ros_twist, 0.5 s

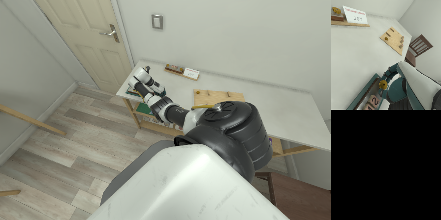R 470 -387 46, 0 1 -100, -76 -65 -1, 22, tips 16 26 125, 23 64 125, 6 63 125, -10 43 56, -22 42 51. Base. Head -43 58. Camera 46 -51 708, 38 -35 -85, -68 -73 0

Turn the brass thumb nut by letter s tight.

twist: {linear: {x: 0.000, y: -0.001, z: 0.008}, angular: {x: 0.00, y: -0.01, z: 2.01}}
gripper: {position: 0.030}
thumb: {thumb_x: -0.001, thumb_y: -0.009, thumb_z: 0.000}
index: {index_x: 0.000, index_y: 0.011, index_z: 0.000}
middle: {middle_x: 0.000, middle_y: 0.012, middle_z: 0.000}
ring: {ring_x: 0.001, ring_y: 0.001, ring_z: 0.007}
little: {little_x: 0.000, little_y: -0.003, little_z: 0.006}
cmd_vel: {linear: {x: 0.000, y: 0.000}, angular: {z: 0.000}}
head: {pan: 0.00, tilt: 0.00}
